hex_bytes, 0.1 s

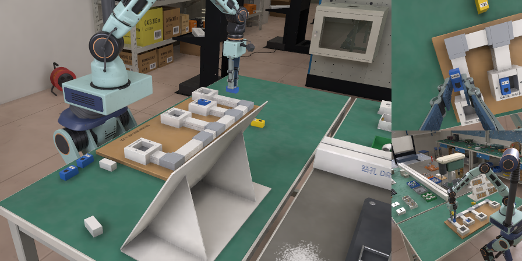R 167 502 1468, 1 100 -1, -52 0 -85, 23. Base. Camera 613, 1 45 89, 100 -2 0

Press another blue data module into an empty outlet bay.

7B97FF7FF800800800E9A800800800
